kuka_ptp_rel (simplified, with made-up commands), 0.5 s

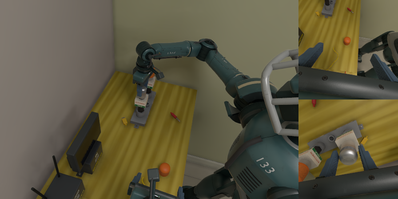R joints 93 71 -83 99 -87 99 -127, 441 -389 1046, 0 1 -100, 41 91 1, 46. L joints 61 42 -39 112 -67 87 -39, 376 78 1130, -20 -74 -65, -96 27 -2, 110. Torso joints 424. Base. Camera 446 324 1719, -4 -70 -71, -100 -3 8

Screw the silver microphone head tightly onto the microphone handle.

R: PTP_REL {A1 -0.41, A2 0.02, A3 0.54, A4 0.03, A5 -0.11, A6 0.17, A7 -10.33}
R: GRIP(31.3)
